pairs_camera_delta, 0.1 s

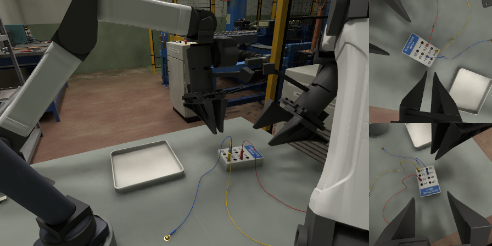R 184 22 498, -55 78 30, -14 -44 89, 75. L 78 13 511, 12 98 15, -86 18 -48, 16. Camera 313, -4 -90 -43

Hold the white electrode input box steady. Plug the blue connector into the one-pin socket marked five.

R: position x=-3 y=+12 z=+7 rotation rx=-1.4 ry=-2.4 rz=+1.1 | L: position x=+5 y=+18 z=+3 rotation rx=+0.0 ry=+0.1 rz=-0.5
